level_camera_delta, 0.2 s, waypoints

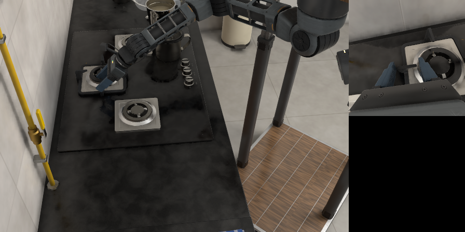R -285 998 1196, -69 72 -7, -10 0 99, 61. Camera 1058, 0 70 71, 100 0 0

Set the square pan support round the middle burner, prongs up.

R501491500
